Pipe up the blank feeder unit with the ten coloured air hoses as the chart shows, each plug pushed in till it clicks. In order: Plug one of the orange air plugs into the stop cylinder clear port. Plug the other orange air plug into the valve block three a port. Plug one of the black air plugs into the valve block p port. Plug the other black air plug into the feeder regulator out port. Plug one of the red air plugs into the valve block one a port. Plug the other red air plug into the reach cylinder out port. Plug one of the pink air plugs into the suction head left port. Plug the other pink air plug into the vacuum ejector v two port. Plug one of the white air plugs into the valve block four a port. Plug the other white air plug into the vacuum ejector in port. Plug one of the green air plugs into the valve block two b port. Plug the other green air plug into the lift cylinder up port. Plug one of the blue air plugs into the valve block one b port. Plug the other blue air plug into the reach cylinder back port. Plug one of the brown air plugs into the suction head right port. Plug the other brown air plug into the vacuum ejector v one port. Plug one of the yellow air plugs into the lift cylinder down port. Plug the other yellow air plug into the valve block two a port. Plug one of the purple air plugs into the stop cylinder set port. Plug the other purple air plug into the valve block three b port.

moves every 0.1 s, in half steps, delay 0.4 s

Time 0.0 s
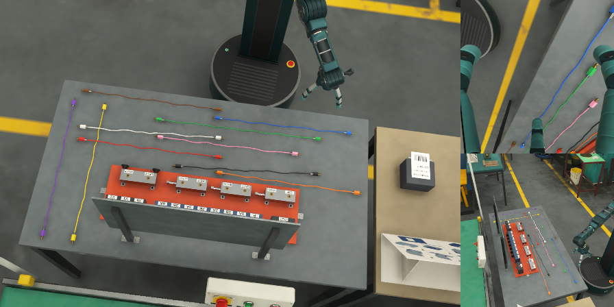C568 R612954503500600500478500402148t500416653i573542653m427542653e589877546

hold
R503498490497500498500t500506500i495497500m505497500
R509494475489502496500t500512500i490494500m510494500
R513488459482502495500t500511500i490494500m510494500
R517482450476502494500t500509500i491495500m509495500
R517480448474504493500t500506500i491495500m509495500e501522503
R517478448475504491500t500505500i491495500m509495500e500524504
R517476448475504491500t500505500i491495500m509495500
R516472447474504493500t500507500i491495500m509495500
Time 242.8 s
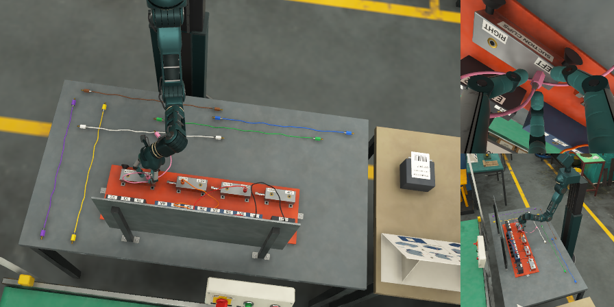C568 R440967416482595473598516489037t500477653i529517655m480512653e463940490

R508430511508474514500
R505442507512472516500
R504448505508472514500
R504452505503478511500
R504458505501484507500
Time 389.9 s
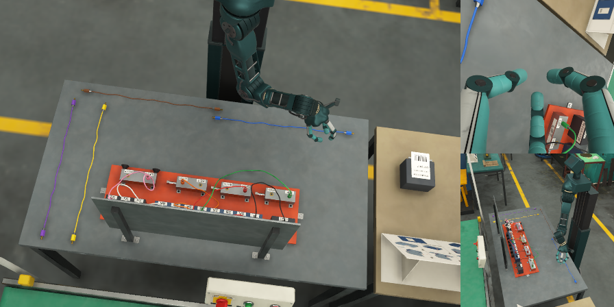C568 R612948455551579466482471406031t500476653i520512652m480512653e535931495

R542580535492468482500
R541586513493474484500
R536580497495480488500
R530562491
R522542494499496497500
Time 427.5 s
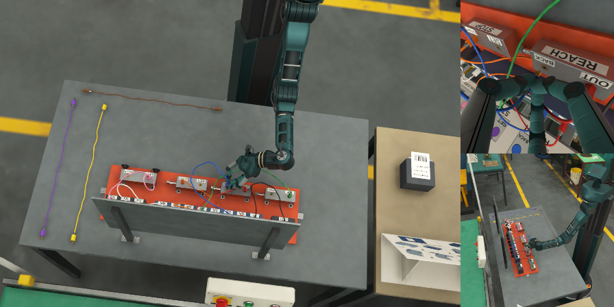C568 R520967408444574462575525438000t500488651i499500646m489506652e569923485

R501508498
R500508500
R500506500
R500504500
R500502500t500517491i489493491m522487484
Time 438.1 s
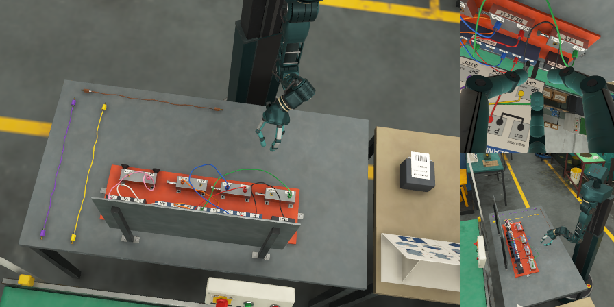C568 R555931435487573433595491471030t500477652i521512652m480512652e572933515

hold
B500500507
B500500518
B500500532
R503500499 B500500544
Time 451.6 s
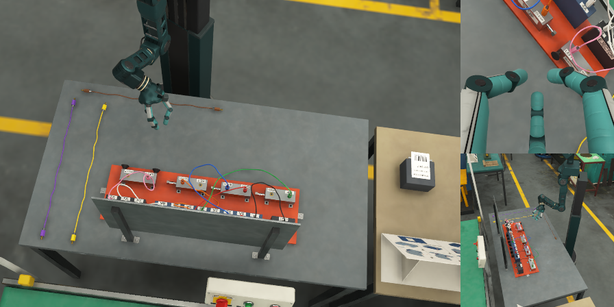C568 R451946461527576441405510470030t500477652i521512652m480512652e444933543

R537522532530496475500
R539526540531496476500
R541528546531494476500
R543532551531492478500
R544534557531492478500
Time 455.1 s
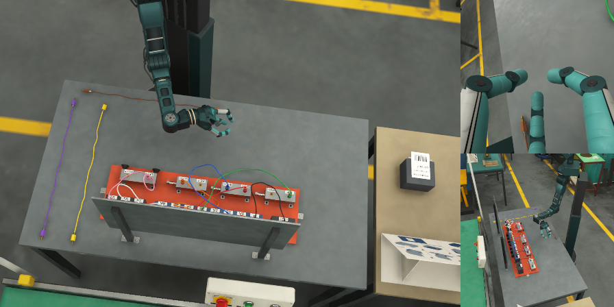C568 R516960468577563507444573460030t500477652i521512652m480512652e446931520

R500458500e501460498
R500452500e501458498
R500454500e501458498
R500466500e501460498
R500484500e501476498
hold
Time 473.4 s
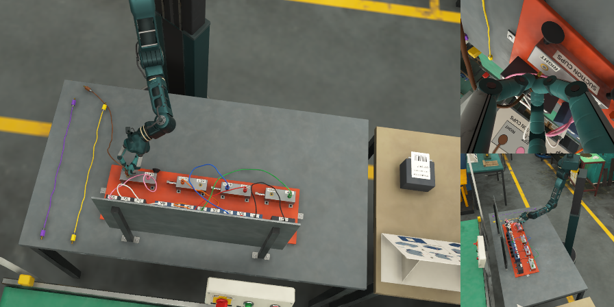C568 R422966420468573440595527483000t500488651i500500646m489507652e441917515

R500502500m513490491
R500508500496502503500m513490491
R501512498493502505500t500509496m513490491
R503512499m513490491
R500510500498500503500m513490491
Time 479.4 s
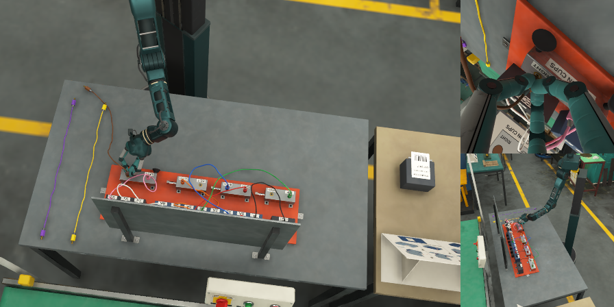C568 R422971420465575444594529481001t500488652i500500646m489507652e443915511

Rt500493500i512507504m495503500
R500498500t500495500i513507505
Ri510506504
hold
R500498500i506503503
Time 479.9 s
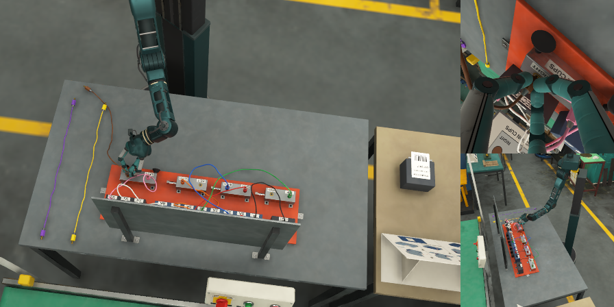C568 R422971420465575444594529481014t500481652i507504648m484509652e443915511

R498496499503500499500i506504503
R496496495513502493500i507504503
R494496490524502486500i507504503
R492496486530502483500
R490496485531502481500i505503502
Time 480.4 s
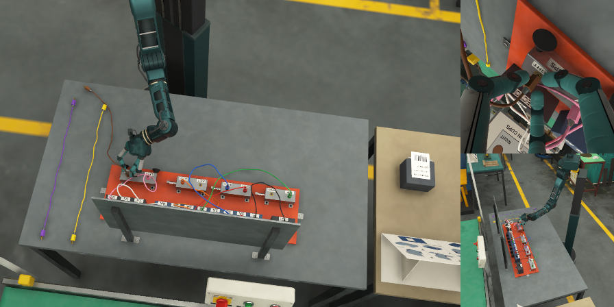C568 R422970420465576445594529481023t500479652i515509651m482510652e443915511

R492496486529502484500
R494496490524502486500
R498496495514502492500i498499499
Ri496498498
hold
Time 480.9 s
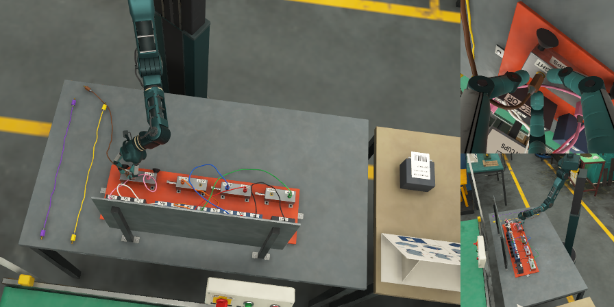C568 R420970418476590464597520485027t500479652i521512654m482511652e441911502

Rt500502500i496498499m502499500
R498500499t500504500i496498500m504498500
Ri496498500
Rt500504500i496498500m504498500
Rt500504500i496498500m504498500
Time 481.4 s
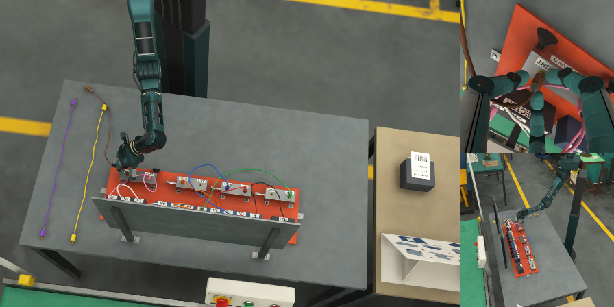C568 R420969417480594473598517486025t500479652i518511652m482510652e441907495

Rt500504500i496498500m504498500
Rt500504500i498499500m504498500
Rt500499500m501500500
Rt500510495i487492493m512493493
Rt500519490i476486484m523487484
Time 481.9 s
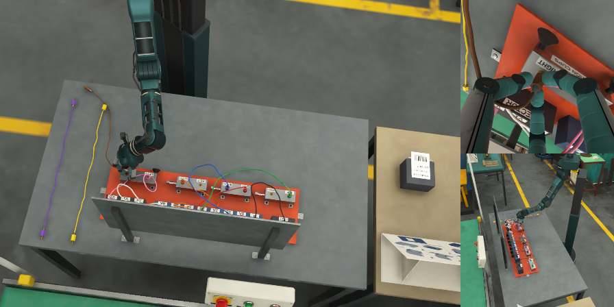C568 R420969417480594473598517486013t500485652i513508653m487507653e441907495

Rt500519490i476486484m523487484
R500502500501500498500
R498506499
R498510499503500499500
R497514496t500519489i475485482m524486483
R497520496t500522487i472484479m527484480
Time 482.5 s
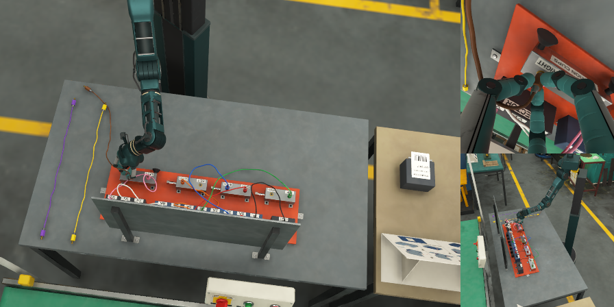C568 R420970417480594473598517486009t500487652i512507652m489506652e441907495

R497522498t500524485i470483476m529483476
R497524498m529483477
R497526496
R497520496i470483477
hold
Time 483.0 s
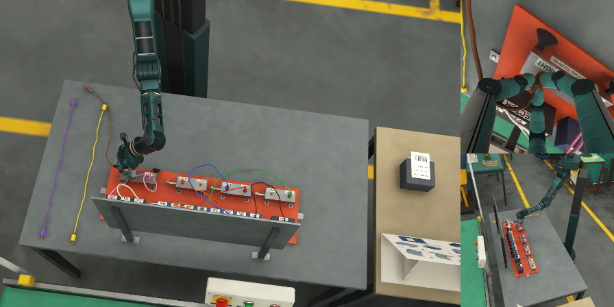C568 R420970417480594474598516486008t500488652i511506652m489506652e440906493

R497512496
R497506498
R498500499
R500496500
hold
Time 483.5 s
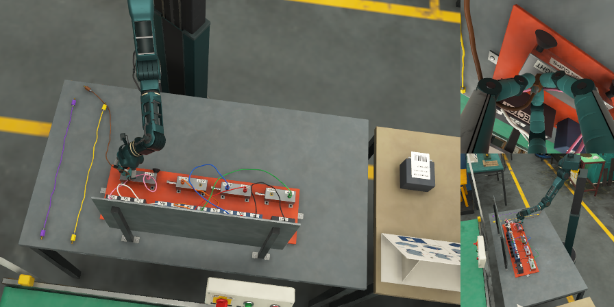C568 R420971417481595474598516486008t500488651i511506652m490506651e440906493

R500496500t500521488i473484480m527485480
Rt500517491i478487486m521488486
Ri478487485
hold
hold
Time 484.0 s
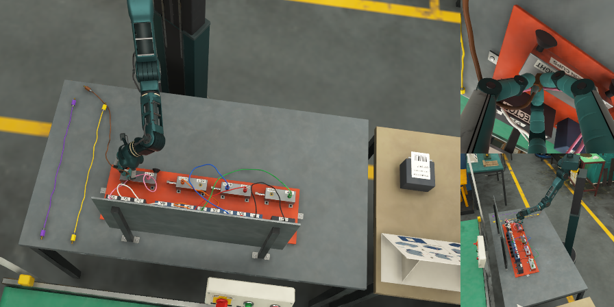C568 R420971417481595475598516486008t500488651i511507652m490506651e440907494

hold
R498496499
R498494499
hold
Rt500519489i475485482m524486482
Rt500522487i472484479m527484479
Rt500524485i470482476m529483476
hold
R500500500
R500504500m529483477
R500504500t500516490i478487484m521488484
Rt500503497i493496495m506497495
Rt500493500i505503500m494503500
Rt500492501i507504501m492505501
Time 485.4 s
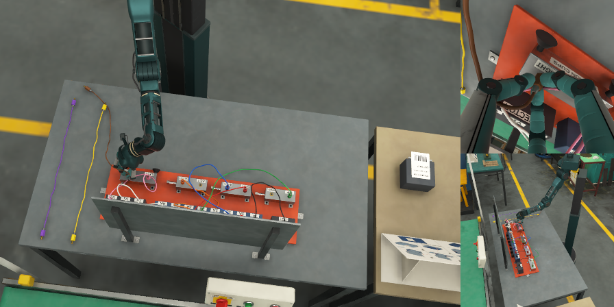C568 R420971417481595474598516486008t500488652i511507652m490506652e440907494

Rt500492502i507504502m492505502
Ri505503501m495503501
Rm499501500
hold
Ri504502501
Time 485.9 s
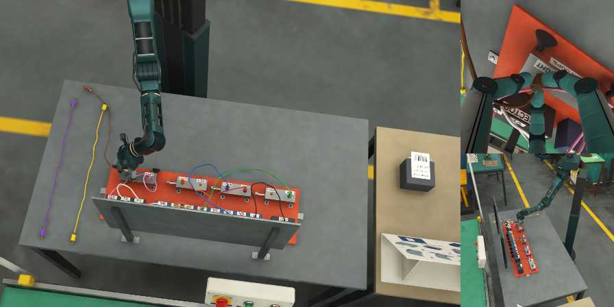C568 R420971417480595474598516486018t500482652i515509652m486508651e440907494

R500504500t500500499i504502502
Rt500501499
R500502500i505503502
R500498500t500498500i508505502m498501500
R503482506t500497500i509505503
R507462513
R505438524i501501500
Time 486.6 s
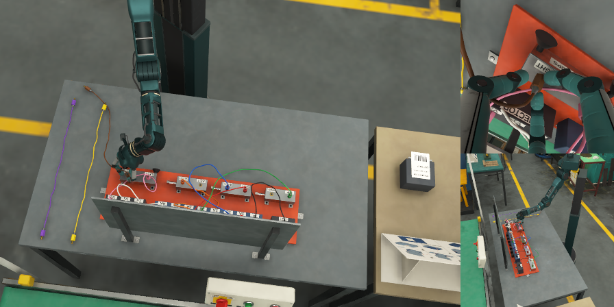C568 R420971417480595474598516486025t500479652i517510651m481511652e441906494

R499420531i497498499
R487412543499502502500
R475414553500504504500t500501500i497498499
R463420557500510509500
R455426560499516513500
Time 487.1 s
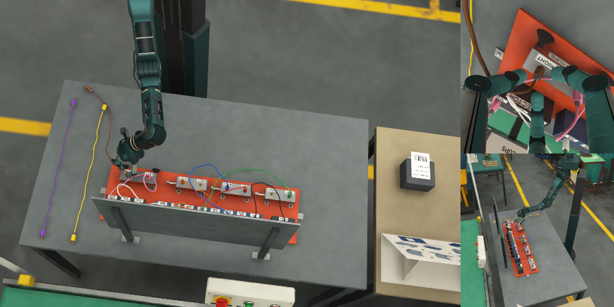C568 R421961421480595474598516486034t500476652i524514653m479512652e441909498

R451432560499518518500
R452438558499518518500
R458450547500514512500
R466464536501508507500
R480480519
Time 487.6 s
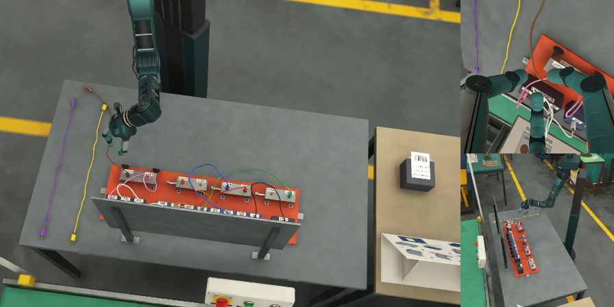C568 R411938437470592475594525477031t500477652i521512652m479512652e438914508

R493494508
hold
hold
hold
hold
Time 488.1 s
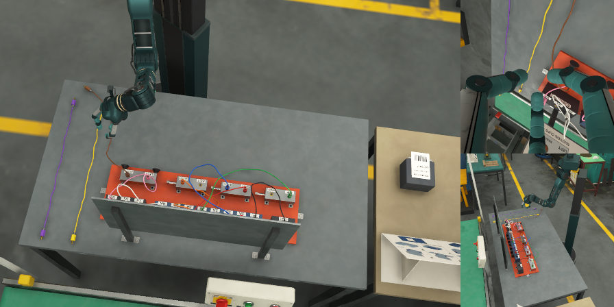C568 R404930445463590477591530471031t500477652i521512652m479512652e437915511

R498502499
hold
hold
hold
B500500504
B500500513
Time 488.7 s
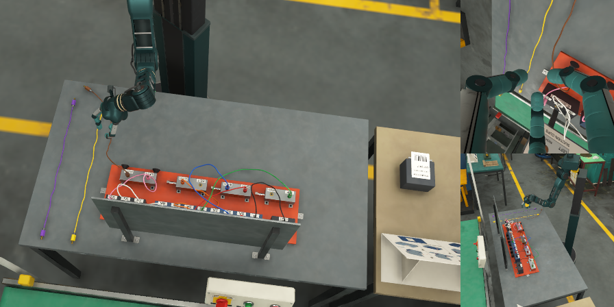C568 R403930445462590477591530470031t500477652i521512652m479512652e437915511

B500500527
R503500499 B500500541
B500500554
B501500563
R503500499 B501500570
B501500574
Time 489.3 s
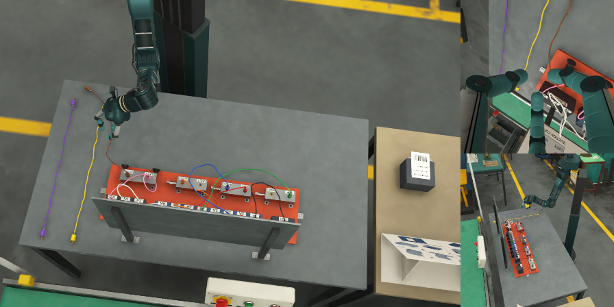C568 R408930443463590475592530474031t500477652i521512652m479512652e439915511

B500500576
B501500573
B501500568
B501500561
B501500552
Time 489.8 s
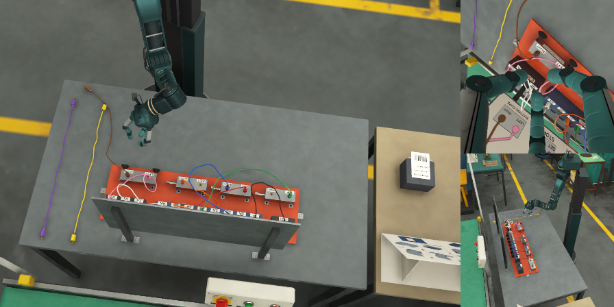C568 R439930437471590467595530499031t500477652i521512652m479512652e453915510

B501500539
B501500525
R497500501 B501500511
R496500500
hold
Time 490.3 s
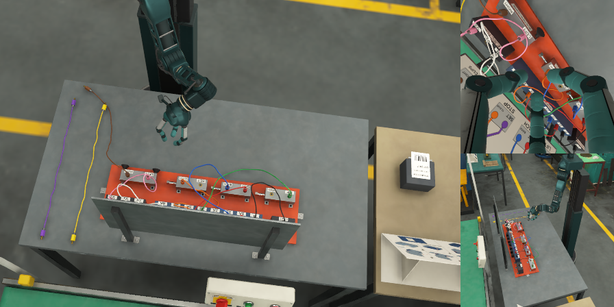C568 R467930438479590461593530520031t500477652i521512652m479512652e462915512

hold
hold
hold
R483504514501504503500
R462510527503508504500
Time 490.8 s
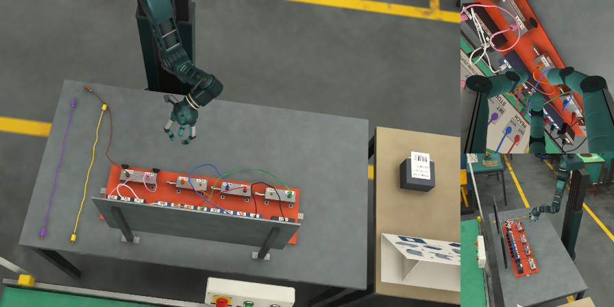C568 R470930439481590460592530523031t500477652i521512652m479512652e463915512

R441518540503512506500
R428520551502514508500
R420522558503516511500
R416524561502518513500
R413526562502520513500
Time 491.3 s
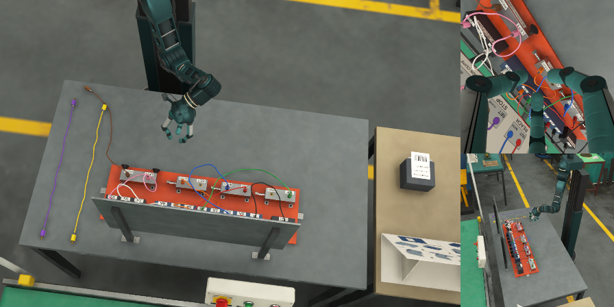C568 R466931441478590462593531521031t500477652i521512652m479512652e461916514

R413526562504522514500
R413526562506524515500
R413526562506524517500
R415526563509526517500
R417526559511530517500
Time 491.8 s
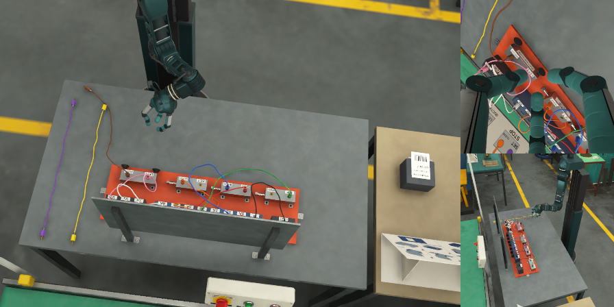C568 R442938458463588469591541506031t500477652i521512652m479512652e448921531

R419524556514532517500
R422524553516534516500
R427522549515534515500
R431520546516534513500
R435520544517534514500
